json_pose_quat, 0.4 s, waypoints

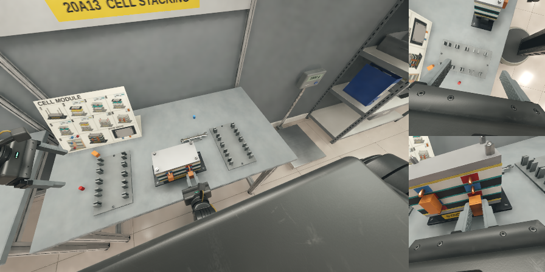R 373 -58 937, 94 -3 -35, -3 -100 -1, 21. L 454 323 1172, 9 -37 -92, -100 -1 -9, 100. Base. Camera 119 -26 1600, 55 -21 -81, -35 -94 0
{"right": {"position": [0.373, -0.058, 0.937], "rotation": [0.007, 0.820, -0.015, 0.572], "gripper": 0.021}, "left": {"position": [0.454, 0.323, 1.172], "rotation": [0.101, 0.690, -0.697, 0.168], "gripper": 0.100}, "base": [0.000, 0.000, 0.000]}

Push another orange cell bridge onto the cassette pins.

{"right": {"position": [0.383, -0.059, 0.935], "gripper": 0.000}, "left": {"position": [0.453, 0.323, 1.172]}}
